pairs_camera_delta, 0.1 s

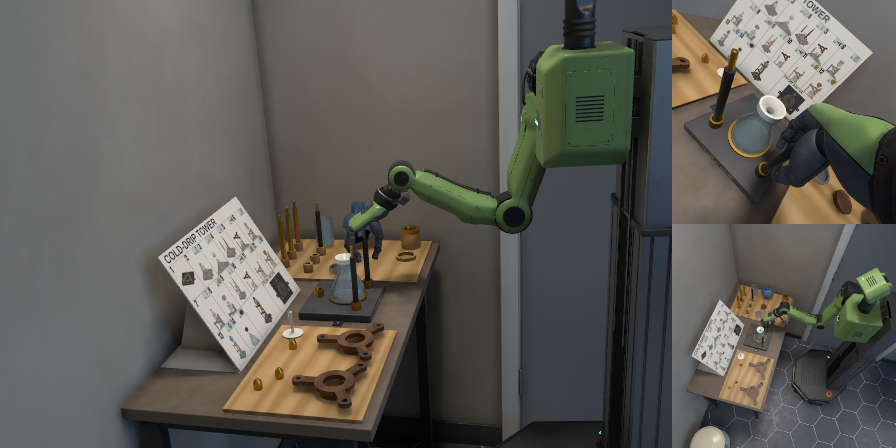R 78 79 1850, 10 94 32, -99 10 3, 26, tips 15 27 125, 23 68 126, 6 68 125, -10 40 66. Base. Camera 780, -8 -94 -32

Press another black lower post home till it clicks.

position x=-2 y=-17 z=-6 rotation rx=-0.2 ry=+0.2 rz=+1.1 grip=+1 thumb thumb_x=+0 thumb_y=+0 thumb_z=+0 index index_x=+0 index_y=+0 index_z=+0 middle middle_x=-1 middle_y=+0 middle_z=+0 ring ring_x=+0 ring_y=+0 ring_z=+0 | base forward=+0 left=+0 turn_left=+0.0
